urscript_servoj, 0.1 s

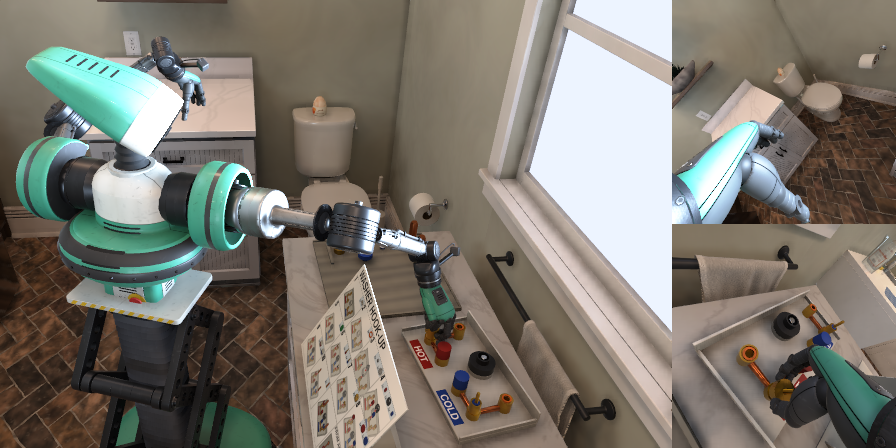R joints 58 110 -94 89 77 -64 122, 162 -709 868, 13 13 -98, -67 -72 -19, 26, tips 16 26 124, 24 64 125, 6 69 125, -10 43 56, -22 42 51. L joints 94 32 -55 104 62 -108 59, 490 83 1237, 0 0 -100, -100 0 0, 96, tips 15 12 123, 21 -106 124, 4 -106 125, -13 -107 122, -28 -104 102. Torso joints 308. Base. Camera -917 -646 1884, 81 16 -56, 22 -97 4
servoj([1.0206, 1.9198, -1.6445, 1.5552, 1.3416, -1.1189, 2.1247]) # right
rq_move(186) # right
set_thumb([0.016, 0.026, 0.124]) # right
set_index([0.024, 0.064, 0.125]) # right
set_middle([0.006, 0.069, 0.125]) # right
set_ring([-0.010, 0.043, 0.056]) # right
set_little([-0.022, 0.042, 0.051]) # right
servoj([1.6398, 0.5504, -0.9674, 1.8172, 1.0840, -1.8925, 1.0217]) # left
rq_move(0) # left
set_thumb([0.015, 0.012, 0.123]) # left
set_index([0.021, -0.106, 0.124]) # left
set_middle([0.004, -0.106, 0.125]) # left
set_ring([-0.013, -0.107, 0.122]) # left
set_little([-0.028, -0.104, 0.102]) # left
set_torso([0.308])
set_base([0.000, 0.000, 0.0000])

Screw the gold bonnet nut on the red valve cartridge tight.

servoj([1.0242, 1.9306, -1.6435, 1.5624, 1.3561, -1.1214, 2.1203]) # right
rq_move(218) # right
set_thumb([0.015, 0.025, 0.124]) # right
set_index([0.024, 0.065, 0.125]) # right
set_middle([0.006, 0.070, 0.125]) # right
set_ring([-0.011, 0.043, 0.056]) # right
set_little([-0.021, 0.041, 0.051]) # right
servoj([1.6394, 0.5524, -0.9663, 1.8194, 1.0849, -1.8929, 1.0220]) # left
set_base([0.000, 0.000, 0.0002])
